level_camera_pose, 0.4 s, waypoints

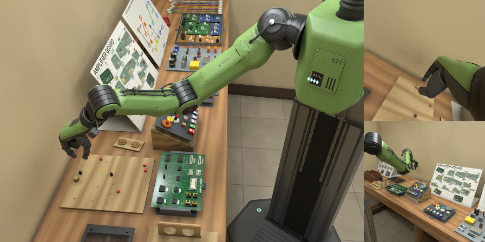R -315 722 717, 0 100 0, -98 0 18, 9, tips 15 30 124, 16 64 125, 7 44 74, -10 40 66. Base. Camera 894, -1 64 77, 100 2 0
R421681429500600500402500518009t500500500i500500500m500500500r500500500 B500500500

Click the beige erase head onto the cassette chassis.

R409700441500600500404500527009m500500499r500499501
